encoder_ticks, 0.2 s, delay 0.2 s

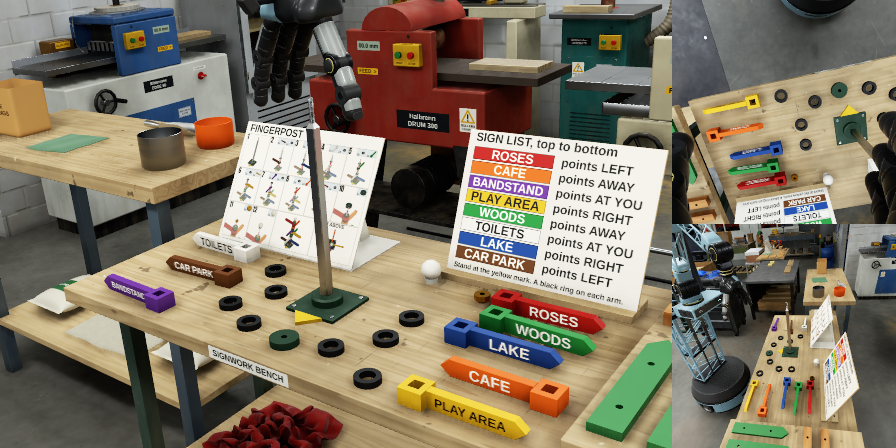R joints 22 16 5 103 -1 61 -107, 632 -187 489, 0 0 -100, 0 100 0, 152, tips 0 -92 176, 30 90 178, 0 90 178, -30 90 178. Torso joints 586. Base. Camera 23 -1097 711, 53 77 -36, 80 -59 -7
2302,2230,2106,3224,2032,2740,833,152,0,-92,176,30,90,178,0,90,178,-30,90,178,586,0,0,2048

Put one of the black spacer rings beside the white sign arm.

2300,2230,2106,3223,2030,2739,836,152,0,-92,176,30,90,178,0,90,178,-30,90,178,586,64,-1,2030
